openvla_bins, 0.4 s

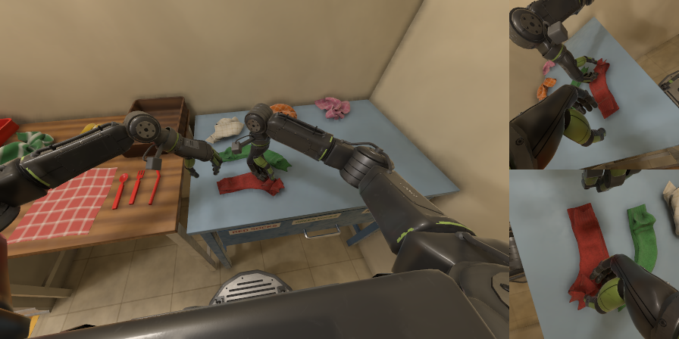R 44 28 625, 52 79 33, -59 5 81, 32, tips 15 23 124, 21 70 125, 4 70 125, -12 70 121, -28 72 109. L -159 10 573, -1 62 78, -96 22 -19, 44, tips 15 -17 124, 21 -76 126, 4 -76 125, -13 -76 122, -28 -79 109. Base. Head -8 52. Camera 1374, 0 -61 -79

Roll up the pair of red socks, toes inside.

128 124 123 131 125 130 84 128 128 128 128 128 128 128 128 128 128 128 128 128 128 128 128 128 128 128 128 128 118 128 128 128 128 128 128 128 128 128 128 128 128 128 128 128 128 128 128 128 128
